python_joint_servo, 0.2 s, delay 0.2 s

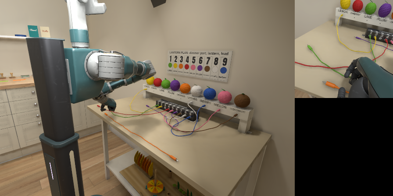R joints 85 -2 -124 131 -150 100 -6, 320 124 47, 17 42 -89, 93 -37 1, 14, tips 18 26 106, 17 67 108, 7 43 74, -10 40 66, -21 39 59. Torso joints 700. Base. Camera -415 -600 442, 84 47 -29, 49 -87 2
arm.servo_j([1.478, -0.043, -2.165, 2.279, -2.624, 1.747, -0.106])
arm.gripper.move(0.014)
arm.move_thumb(0.018, 0.026, 0.106)
arm.move_index(0.017, 0.067, 0.108)
arm.move_middle(0.007, 0.043, 0.074)
arm.move_ring(-0.010, 0.040, 0.066)
arm.move_little(-0.021, 0.039, 0.059)
torso.move(0.700)
base.move(0.000, 0.000, 0.000)

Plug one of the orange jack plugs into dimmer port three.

arm.servo_j([1.430, -0.037, -2.164, 2.258, -2.680, 1.743, -0.164])
arm.move_index(0.017, 0.067, 0.107)
arm.move_little(-0.022, 0.039, 0.058)
